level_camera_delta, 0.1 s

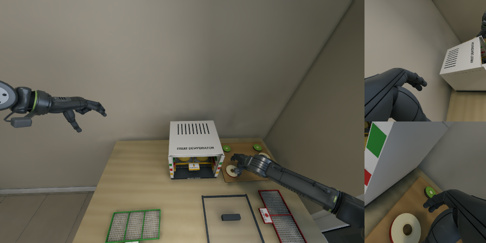R 285 640 355, 0 100 -1, -4 1 100, 76, tips 12 -5 104, 20 83 106, 5 84 105, -8 34 55, -18 33 50. L -311 297 334, 15 98 15, -68 21 -70, 77, tips 13 6 104, 20 -84 105, 5 -84 105, -8 -33 55, -18 -33 50. Base. Camera 718, 0 67 74, 100 0 0

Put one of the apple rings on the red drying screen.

R497499507501500500501t500499500i500500500m500500500r500500500l501500499 L500500499500500500500t500501500i500499500m500500500r500500499l500500500 B500500500
